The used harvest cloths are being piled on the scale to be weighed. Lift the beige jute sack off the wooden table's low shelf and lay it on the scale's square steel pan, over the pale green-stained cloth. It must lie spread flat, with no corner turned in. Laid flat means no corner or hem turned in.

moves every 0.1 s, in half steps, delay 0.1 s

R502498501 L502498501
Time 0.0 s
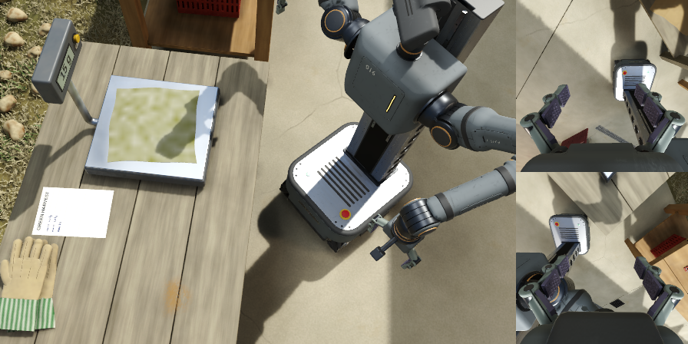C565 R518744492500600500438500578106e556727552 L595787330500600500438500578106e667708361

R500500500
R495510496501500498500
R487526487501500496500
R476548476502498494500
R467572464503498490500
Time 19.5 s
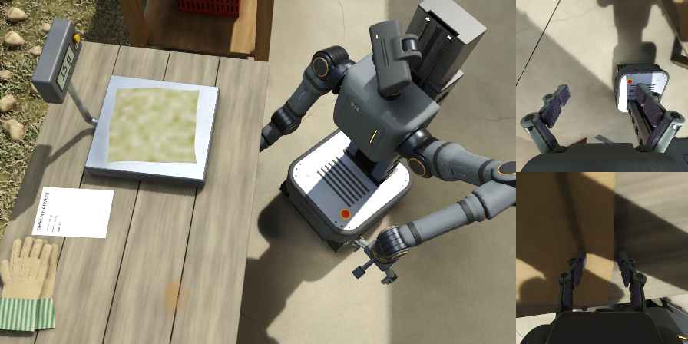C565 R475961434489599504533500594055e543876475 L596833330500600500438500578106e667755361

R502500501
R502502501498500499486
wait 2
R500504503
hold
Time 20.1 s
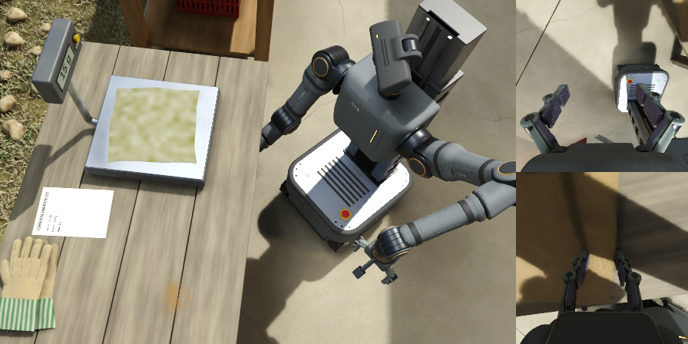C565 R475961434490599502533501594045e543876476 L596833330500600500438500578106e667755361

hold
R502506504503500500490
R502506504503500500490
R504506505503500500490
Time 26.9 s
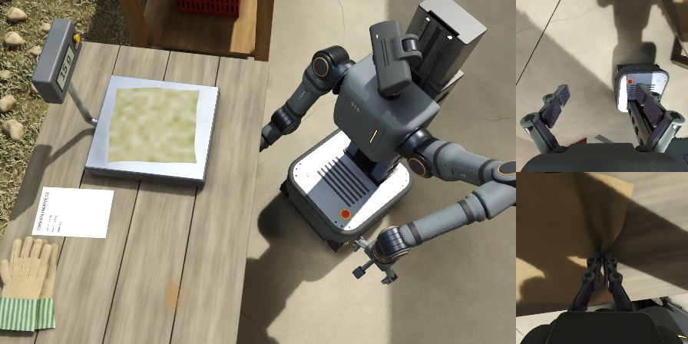C565 R475961434490599503533500594003e543876475 L596833330500600500438500578106e667755361

R555450527511514499500
R567436537508518499500
R573432546506520499500
R578432553500522500500
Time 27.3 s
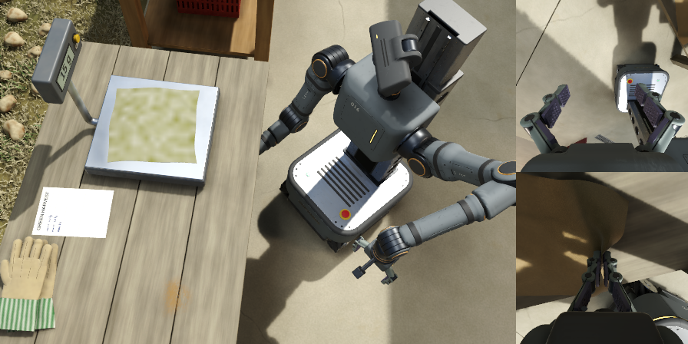C565 R484953438491599509540496591003e551880480 L596833330500600500438500578106e667755361

R584436558497522500500
R595440561494524501500
R604446565494524501500
R611454568494524501500
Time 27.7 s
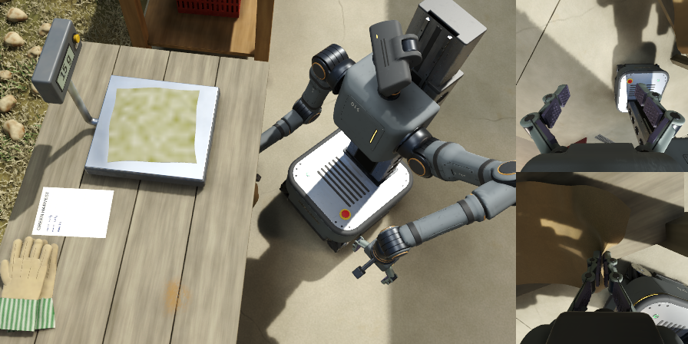C565 R498942447491599508552498586003e565884492 L596833330500600500438500578106e667755361

R615460571496524502500
R616462569497524500500
R615460567498524499500
R615458567500526497500
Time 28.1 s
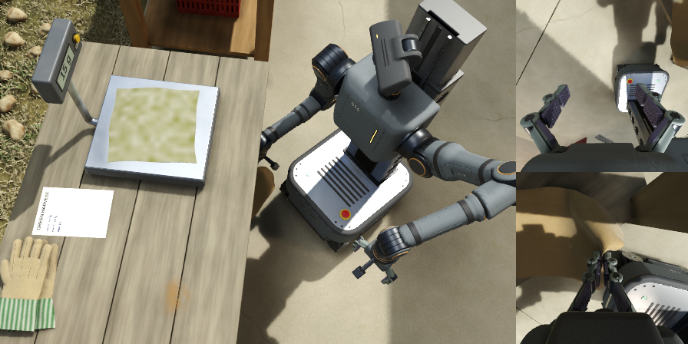C565 R517936458490599506563501578003e581882506 L596833330500600500438500578106e667754361

R613456567501526498500
R605458564502524497500
R593464557502520497500
R571472545504516495500
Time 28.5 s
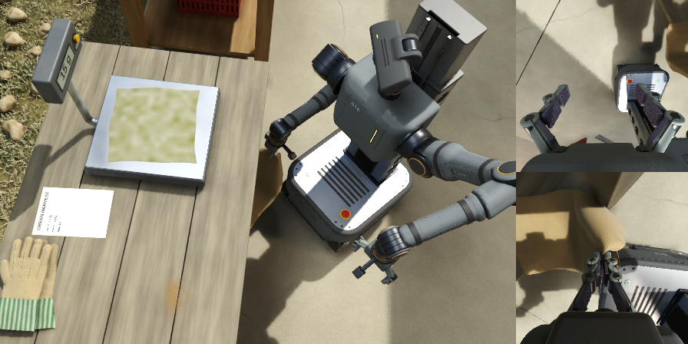C565 R533930467492599507572501570003e599875517 L596833330500600500438500578106e667754361

R550482531502512497500
R527490518
hold
R505498504
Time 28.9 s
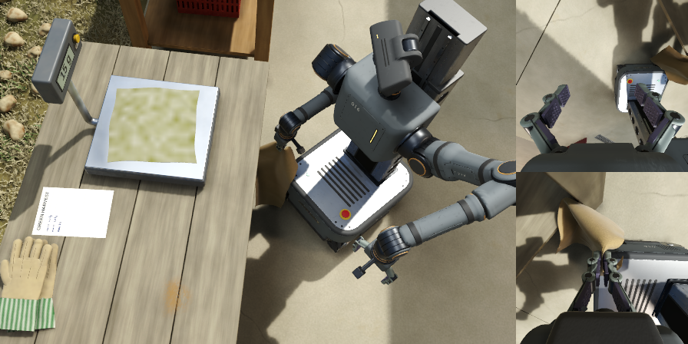C565 R543926473494599509577499564003e609868520 L596833330500600500438500578106e667754361

hold
hold
hold
hold
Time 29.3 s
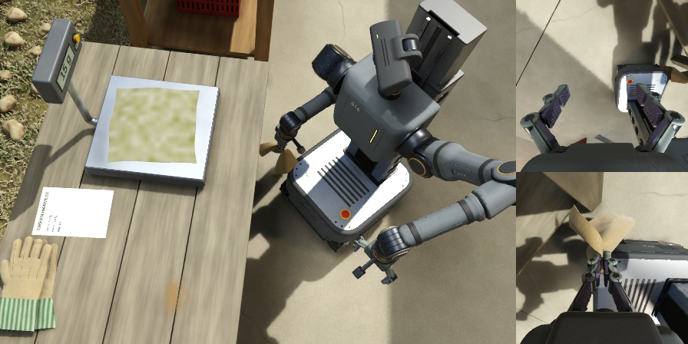C565 R543926473494599509577499564003e609868520 L596833330500600500438500578106e667754361

hold
hold
hold
hold
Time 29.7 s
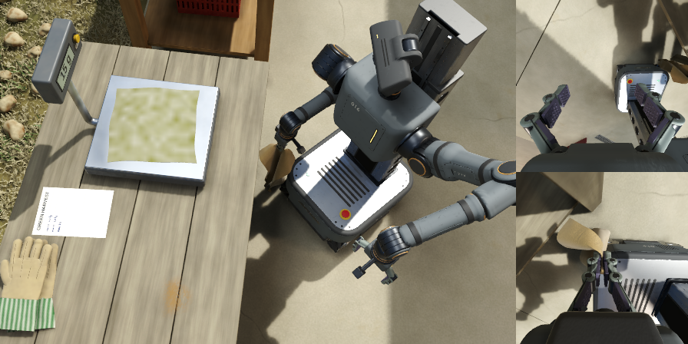C565 R543926473494599509577499564003e609868520 L596833330500600500438500578106e667754361

hold
hold
hold
hold
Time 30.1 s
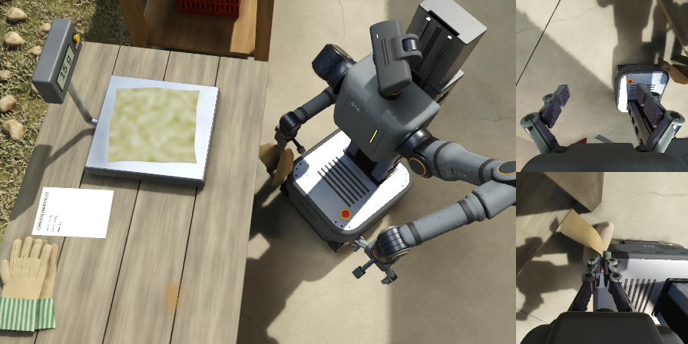C565 R543926473494599509577499564003e609868520 L596833330500600500438500578106e667754361

hold
hold
hold
hold
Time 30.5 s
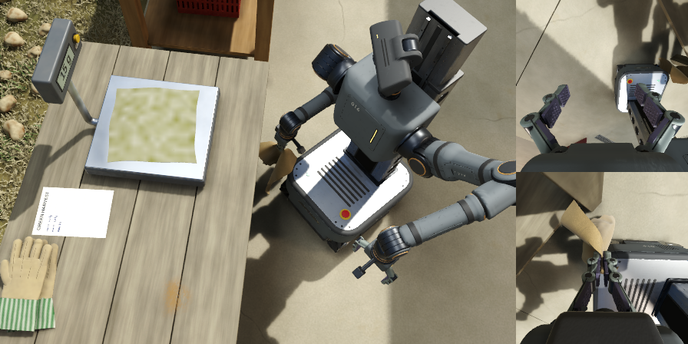C565 R543926473494599509577499564003e609868520 L596833330500600500438500578106e667754361

hold
hold
hold
R500494500 L502494501
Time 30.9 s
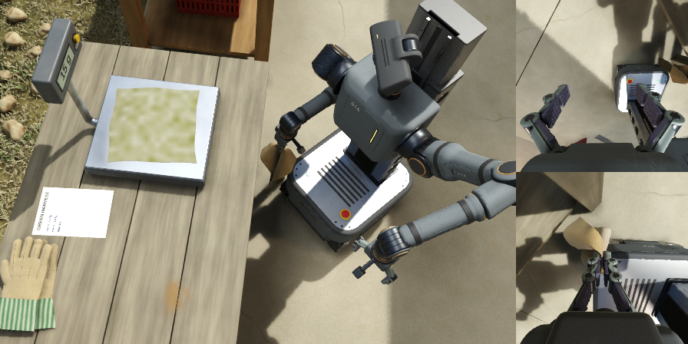C565 R543926473494599509577499564003e609868520 L596833330500600500438500578106e667754361

R500488500e497490500 L502488501e500490500
R500480500e497482500 L500478503e500480500
R502472501e497470500 L500470503e498470499
R502464501e499464502 L500462503e498464499
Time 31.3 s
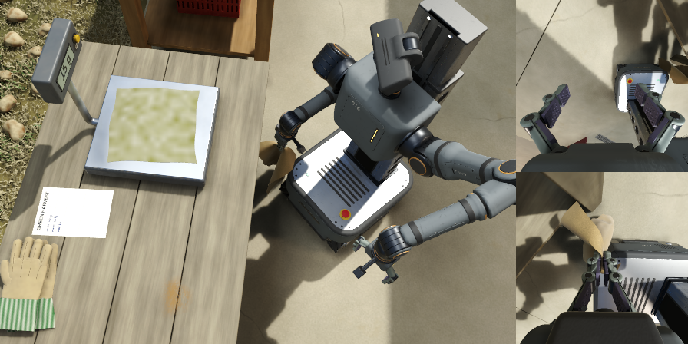C565 R543924473494599509577499564003e609867520 L596831330500600500438500578106e667753362

R502456501e499456502 L502454501e500456500
R500448500e497452500 L502446501e500450500
R500440500e497448500 L500440503e500444503
R500434500e497446500 L500434503e499442504
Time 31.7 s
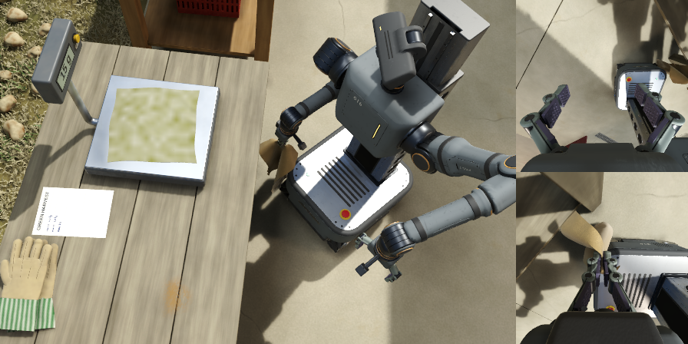C565 R543917473494599509577499564003e609860520 L596824330500600500438500578106e667746362

R500436503e500446500 L500436503e499442504
R500442503e500448500 L502440501e499444502
R502448501e498448499 L502446501e500448500
R502448501e498448499 L500446500e498448499
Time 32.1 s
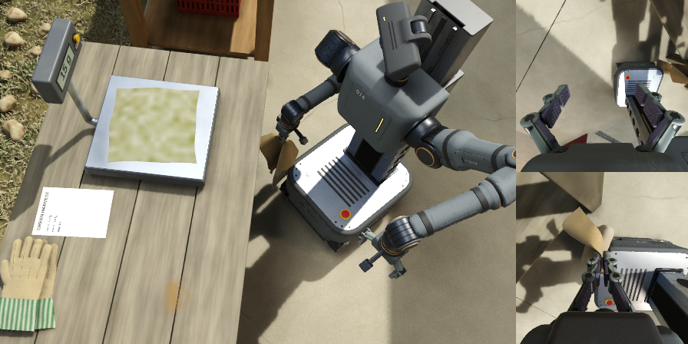C565 R543906473494599509577499564003e609851520 L596814330500600500438500578106e667737362

R500446500e498448499 L499446502e500448500
R500448500e498448499 L500448503e498448499
R500446500e498448499 L500446503e500448500
R502448501e500448500 L500448503e501448498
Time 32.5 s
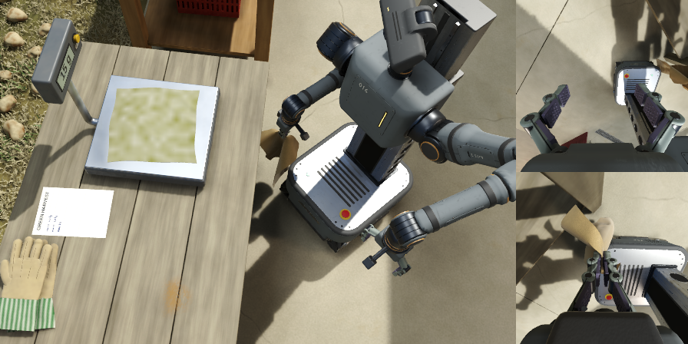C565 R543898473494599509577499564003e609843520 L596805330500600500438500578106e667728362

R502448501e499448502 L500446503e500448500
R500448503e499448502 L500448503e501448498
R500444503e497448500 L502444501e500446500
R502444501e498448499 L502444501e500446500
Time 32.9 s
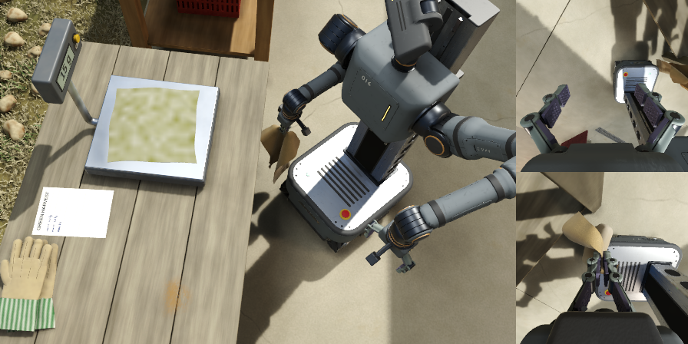C565 R543889473494599509577499564003e609834520 L596797330500600500438500578106e667720362

R502446501e498448499 L502444501e500448500
R502448501e498448499 L500446503e500448500
R500448500e498448499 L500446503e500448500
R500446500e498448499 L500446503e500448500
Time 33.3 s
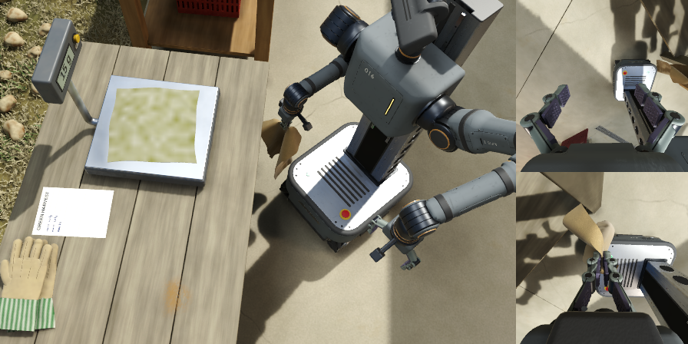C565 R543880473494599509577499564003e609826520 L596788330500600500438500578106e667711363

R500446500e498448499 L500446503e500448500
R500446503e500448500 L502446501e500448500
R500448503e499448502 L502446501e500448500
R500448503e499448502 L502446501e500448500
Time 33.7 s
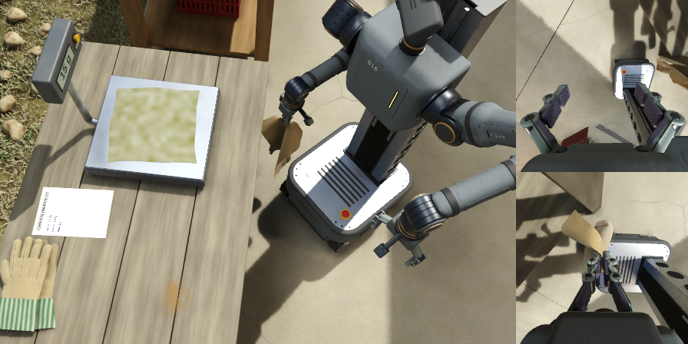C565 R543873473494599509577499564003e609817520 L596780330500600500438500578106e667702363

R502448501e498448499 L500446503e501448498
R502448501e498448499 L500448503e501448498
R502448501e498448499 L500448503e501448498
R502446501e498448499 L500446503e500448500
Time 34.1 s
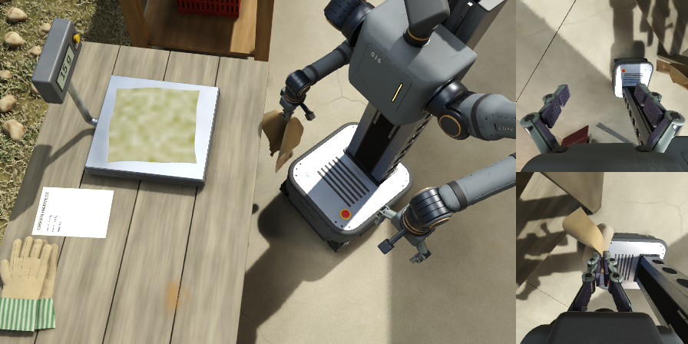C565 R543863473494599509577499564003e609809520 L596771330500600500438500578106e667694362

R502446501e498448499 L500446503e500448500
R502446501e498448499 L500444503e500448500
R500448503e498448499 L500448503e501448498
R499448502e498448499 L502446501e501448498
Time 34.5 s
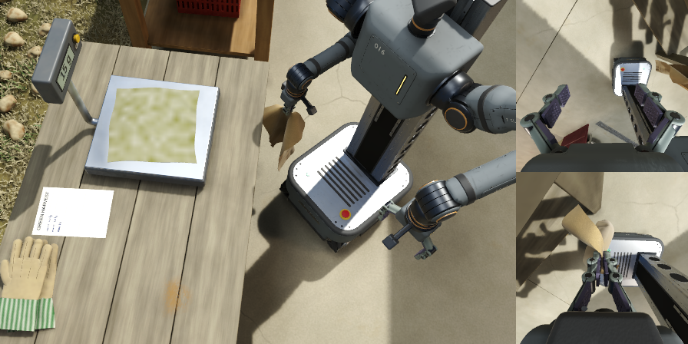C565 R543855473494599509577499564003e609800520 L595762330500600500438500578106e667685362

R499446502e498448499 L502444501e501446498
R500446500e498446499 L502444501e501446498
R502442501e500446500 L500442503e500444500
R502444501e500446500 L502444504e500446500
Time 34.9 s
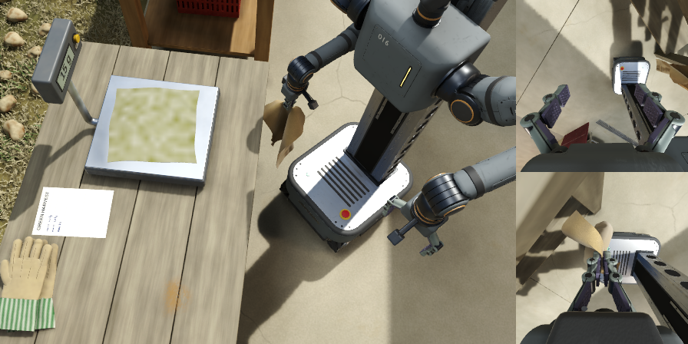C565 R543846473494599509577499564003e609791520 L596753330500600500438500578106e667677362

R502446501e500446500 L502446504e500448500
R500448503e500448500 L502446504e501448498
R500448503e500448500 L500446503e500448500
R500448503e499448502 L500448503e500448500
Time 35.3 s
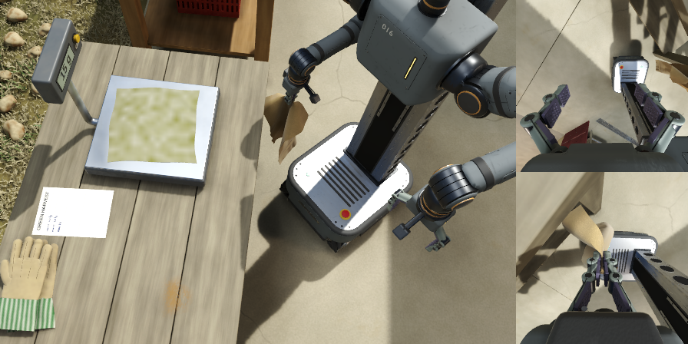C565 R543837473494599509577499564003e609782520 L596745330500600500438500578106e667668362

R502452501e500448500 L500452503e500450497
R502460501e498448499 L500458503e501454493
R502468501e500458497 L500466503e501462493
R502476501e498472499 L502476501e501474496
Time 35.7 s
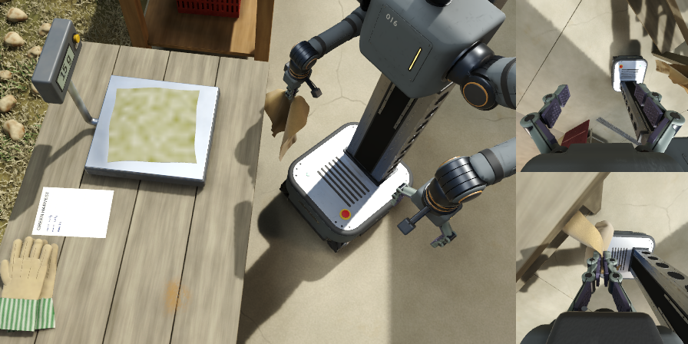C565 R543830473494599509577498564003e609774520 L596737330500600500438500578106e667660362

Re500484500 L502484501e501486498
R500492503
hold
hold
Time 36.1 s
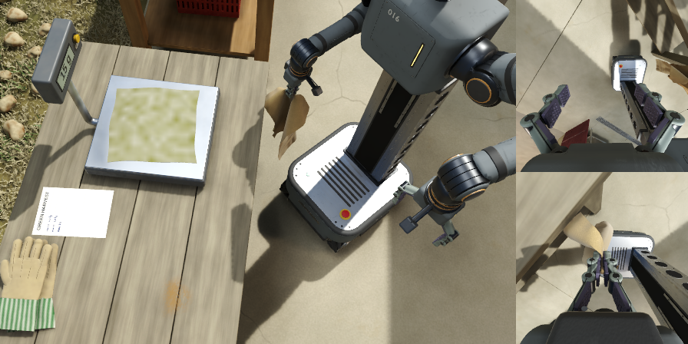C565 R543828473494599509577499564003e609770520 L596735330500600500438500578106e667656361

hold
hold
hold
hold
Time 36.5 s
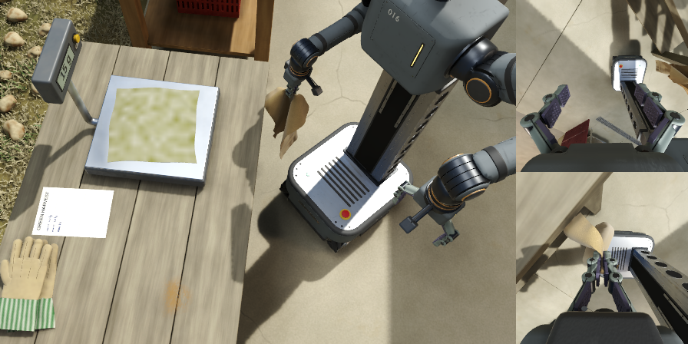C565 R543828473494599509577499564003e609770520 L596735330500600500438500578106e667656361

hold
hold
hold
hold
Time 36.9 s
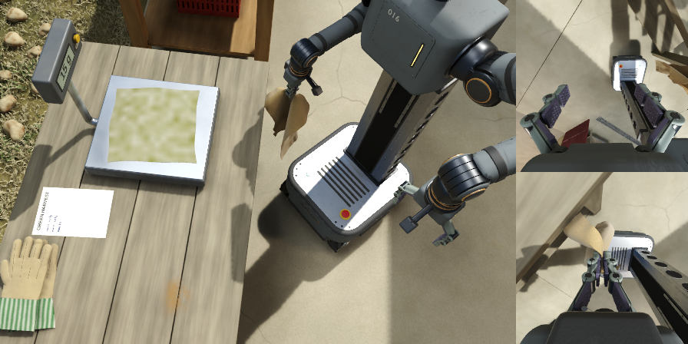C565 R543828473494599509577499564003e609770520 L596735330500600500438500578106e667656361

hold
hold
hold
hold
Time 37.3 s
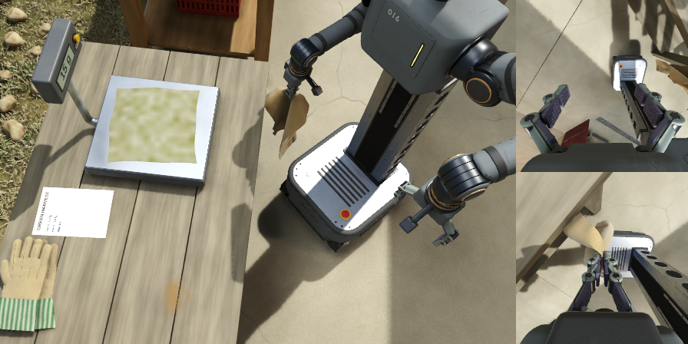C565 R543828473494599509577499564003e609770520 L596735330500600500438500578106e667656361

hold
hold
hold
hold
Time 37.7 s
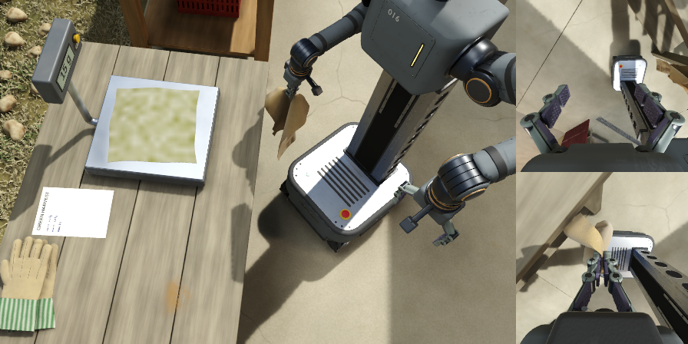C565 R543828473494599509577499564003e609770520 L596735330500600500438500578106e667656361

hold
hold
hold
hold
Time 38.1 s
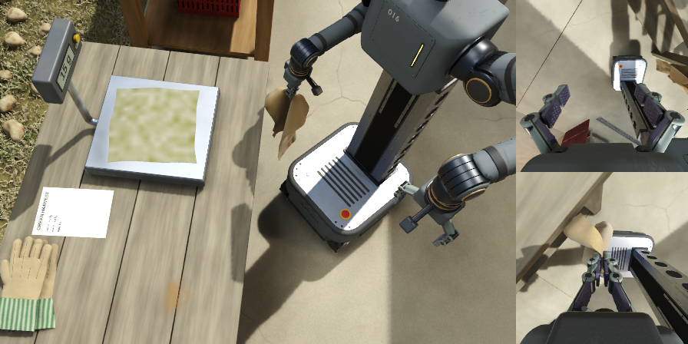C565 R543828473494599509577499564003e609770520 L596735330500600500438500578106e667656361

hold
hold
hold
hold
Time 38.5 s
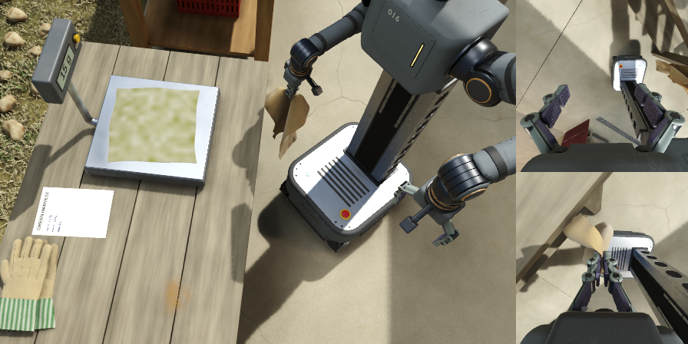C565 R543828473494599509577499564003e609770520 L596735330500600500438500578106e667656361

hold
hold
hold
hold
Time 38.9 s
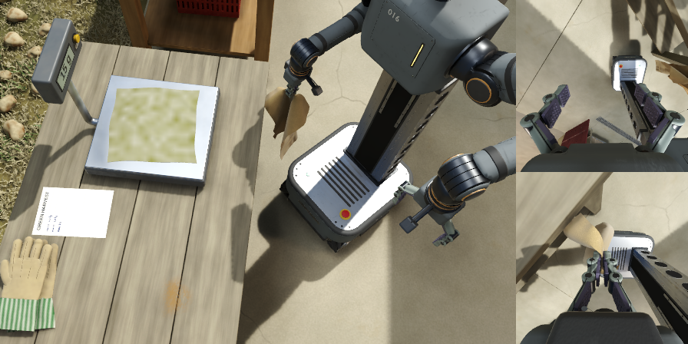C565 R543828473494599509577499564003e609770520 L596735330500600500438500578106e667656361

hold
hold
hold
hold
